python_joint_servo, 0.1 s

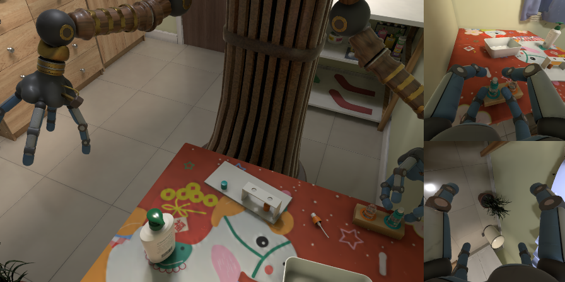R joints 2 4 3 99 0 -73 45, 707 -299 200, 50 -5 -87, 54 -76 35, 195, tips 0 -110 179, 110 0 179, 0 109 179, -110 0 179. L joints 15 -9 59 69 82 -81 27, 360 560 87, 93 -19 -32, 12 -67 74, 53, tips 0 36 179, 37 0 179, 0 -37 179, -36 0 179. Torso joints 597. Base. Camera 1004 375 762, -63 -36 -69, -50 87 0
right.servo_j([0.038, 0.076, 0.059, 1.724, -0.004, -1.276, 0.781])
right.gripper.move(0.195)
right.move_thumb(0.000, -0.110, 0.179)
right.move_index(0.110, 0.000, 0.179)
right.move_middle(0.000, 0.109, 0.179)
right.move_ring(-0.110, 0.000, 0.179)
left.servo_j([0.258, -0.156, 1.035, 1.213, 1.429, -1.421, 0.480])
left.gripper.move(0.053)
left.move_thumb(0.000, 0.036, 0.179)
left.move_index(0.037, 0.000, 0.179)
left.move_middle(0.000, -0.037, 0.179)
left.move_ring(-0.036, 0.000, 0.179)
torso.move(0.597)
base.move(0.000, 0.000, 0.000)

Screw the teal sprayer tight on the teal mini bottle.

right.servo_j([0.038, 0.077, 0.059, 1.722, -0.004, -1.276, 0.781])
left.servo_j([0.254, -0.249, 0.904, 1.393, 1.347, -1.281, 0.811])
